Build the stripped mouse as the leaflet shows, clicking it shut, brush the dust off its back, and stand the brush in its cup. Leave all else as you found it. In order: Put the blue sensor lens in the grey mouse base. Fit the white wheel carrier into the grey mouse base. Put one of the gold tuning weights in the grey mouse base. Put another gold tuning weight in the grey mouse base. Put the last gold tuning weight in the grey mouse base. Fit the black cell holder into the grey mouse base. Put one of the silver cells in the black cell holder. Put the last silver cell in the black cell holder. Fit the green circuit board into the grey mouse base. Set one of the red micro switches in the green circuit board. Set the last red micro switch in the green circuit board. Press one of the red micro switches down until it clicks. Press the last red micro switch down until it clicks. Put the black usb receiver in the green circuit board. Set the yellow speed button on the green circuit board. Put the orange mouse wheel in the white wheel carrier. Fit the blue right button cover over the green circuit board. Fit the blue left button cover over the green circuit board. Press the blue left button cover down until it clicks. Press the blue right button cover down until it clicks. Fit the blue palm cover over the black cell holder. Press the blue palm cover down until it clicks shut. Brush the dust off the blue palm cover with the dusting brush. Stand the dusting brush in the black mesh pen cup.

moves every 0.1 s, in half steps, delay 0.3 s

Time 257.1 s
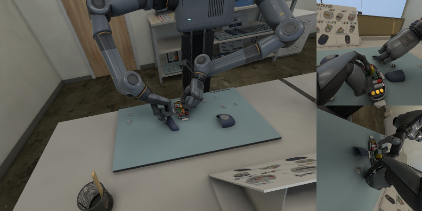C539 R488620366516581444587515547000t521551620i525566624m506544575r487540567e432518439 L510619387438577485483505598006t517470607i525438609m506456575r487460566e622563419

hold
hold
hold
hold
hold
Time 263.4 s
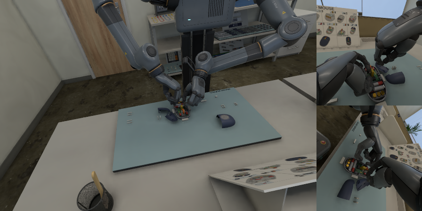C539 R496607382482596480597513477000t520556618i525567624m506544575r487540567e438492436 L512615387438577485483505598006t517470607i525438609m506456575r487460566e624562419

R487502485540554488500e499524490
R486504486538554487500e489534497
R484504485537552483500e480540506
R482506485534552480500e476550510
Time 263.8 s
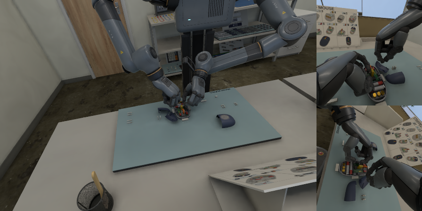C539 R494607380483598511585521451000t520556618i525567624m506544575r487540567e443491431 L512616387438577485483505598006t517470607i525438609m506456575r487460566e624562419

R480508486531554477500e473554516
R480508486531554474500
R479510487527552473500
R479512487524548473500
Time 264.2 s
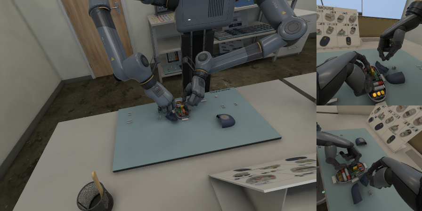C539 R491608377504591541564529429000t520556618i525567624m506544575r487540567e439499431 L512615387438577485483505598006t517470607i525438609m506456575r487460566e624562419

R480514489518540476500
R483512489513530482500
R487510493506520489500
R493508496503510494500
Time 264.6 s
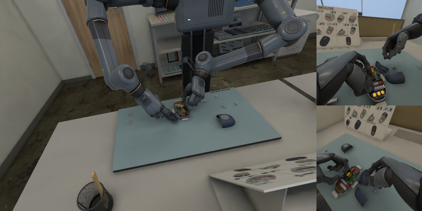C539 R488610375538577551540536416000t520556618i525567624m506544575r487540567e435508434 L512616387438577485483505598006t517470607i525438609m506456575r487460566e624562419

R497504497
hold
R500502500500500500500
hold
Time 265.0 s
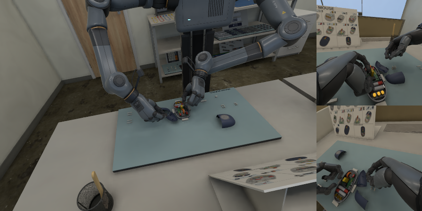C539 R486612373554569548530538413000t520556618i525567624m506544575r487540567e434513436 L511616387438577485483505598006t517470607i525438609m506456575r487460566e624562419

hold
hold
Rt500498501i500501501
Rt499483506i501511503
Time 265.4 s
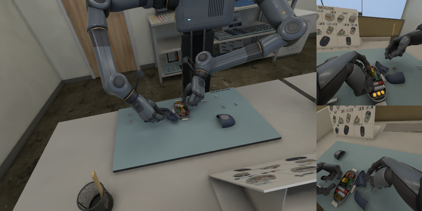C539 R486612373554569548530538413000t520556618i525567624m506544575r487540567e434513435 L512616387438577485483505598006t517470607i525438609m506456575r487460566e624562419

Rt497458509i502525503
Rt497441504i503533499
Rt498447498i503527497
hold
hold
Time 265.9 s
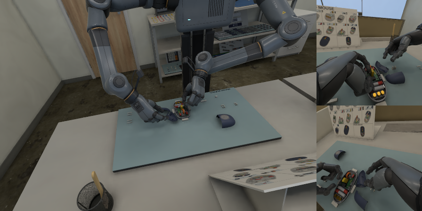C539 R486612373554569549530538413017t518531626i527585628m506544575r487540567e434513435 L512616387438577485483505598006t517470607i525438609m506456575r487460566e624562419

hold
hold
Ri500498501
Rt500505501i499490501
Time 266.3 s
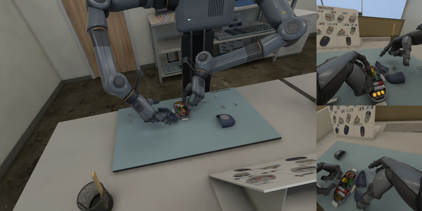C539 R486612373554569549530538413069t517488622i529605624m506544575r487540567e434513435 L512615387438577485483505598006t517470607i525438609m506456575r487460566e624562419

R501500501t500511501i498484501
R501502501t500510501
R501502501501500499500t500512501i499490500
R501502501t500513500i499489500
R501502501t500513500i499488500
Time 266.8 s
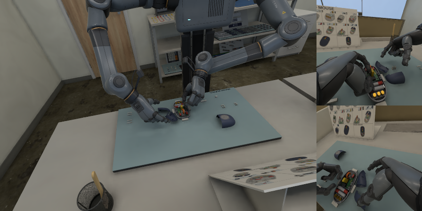C539 R486612373554569549530538413056t517495623i528592625m506544575r487540567e434513435 L512616387438577485483505598006t517470607i525438609m506456575r487460566e624562419

R503502503t500511500i499489500
Rt500511500i499488500
R501502501t500510500i499488500
Rt500508500i499487500
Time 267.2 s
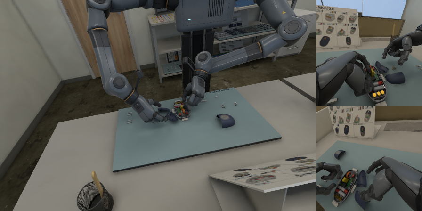C539 R486613373554568549530539413035t517509623i526579625m506544575r487540567e434513435 L512616387438577485483505598006t517470607i525438609m506456575r487460566e624562419

R501502501501500499500t500508500i500494500
Rt500509500i500495500
R503502503t500510500
Rt501509498i499488496m500500499r500500499
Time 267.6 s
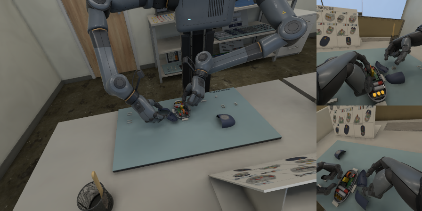C539 R486613373554568549530539413018t517520624i525565625m506544575r487540567e434514435 L512616387438577485483505598006t517470607i525438609m506456575r487460566e624562419

Rt500501500i500499500m500500501r500500501
R501502501t500501500i500499500m500500501r500500501
Rt501513496i499490496m500500498r500500499
R501502501501500499500t499500500i500502500m500500499r500500499
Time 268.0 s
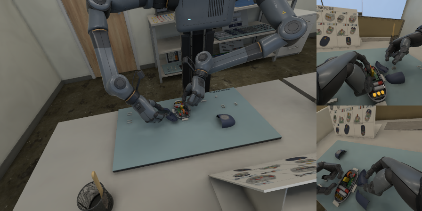C539 R487613374555568549530539413003t517531623i524557624m506544575r487540566e434514435 L512615387438577485483505598006t517470607i525438609m506456575r487460566e624562419

R501502501t499500501r500500499
R503502503i501509503m500500501r500500501
Rt500498501
R501502501
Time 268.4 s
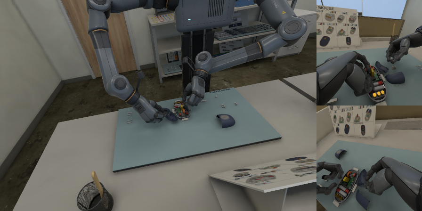C539 R487614374555567550530539413000t517535622i524555623m506544574r487540566e434514435 L512615387438577485483505598006t517470607i525438609m506456575r487460566e624562419

R503504503
R506508506
R507508507
R509508506
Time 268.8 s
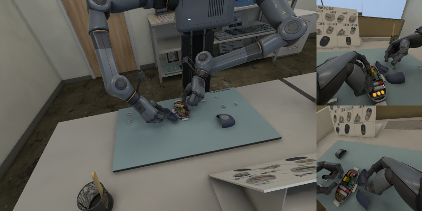C539 R487614374555567550530539413004t517532624i525561625m506544575r487540567e434515435 L512615387438577485483505598006t517470607i525438609m506456575r487460566e624562419

R509508506
R509510506
R507508507
R507508507
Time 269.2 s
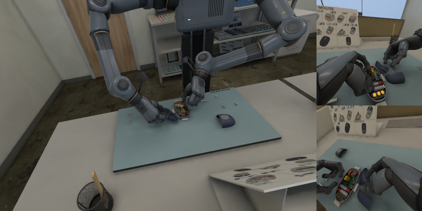C539 R489616376555567550530539413004t517531624i525561625m506544575r487540567e434515435 L512615387438577485483505598006t517470607i525438609m506456575r487460566e624562419

R506506506
R504506504
R503504503
hold
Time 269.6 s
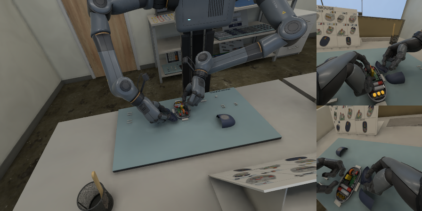C539 R490618377555567550530539413004t517531624i525561625m506544575r487540567e434516435 L512616387438577485483505598006t517470607i525438609m506456575r487460566e624562419

R501500501
hold
R500500500
hold
hold
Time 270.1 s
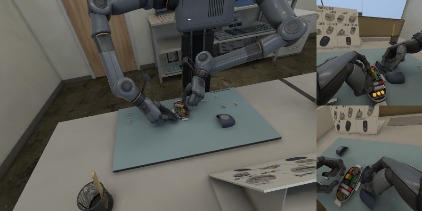C539 R491619378555567550530539413004t517531624i525561625m506544575r487540567e434517435 L512616387438577485483505598006t517470607i525438609m506456575r487460566e624562419

Rt500504500i500497500
Rt500506500i499495500
hold
Rt500505500i499494500
Rt500505500i499494500
Rt500505500i499494500
Rt500502499i500497498
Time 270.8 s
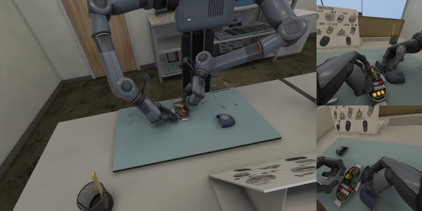C539 R491619378555567550530539413000t517536624i524557625m506544575r487540567e434517435 L512615387438577485483505598006t517470607i525438609m506456575r487460566e624562419

R500496500t501505498i499494497m500500499r500500498
R500492500t502508497i500492496m500500497r500500497
R500488500
R501484501m500500497r500500497
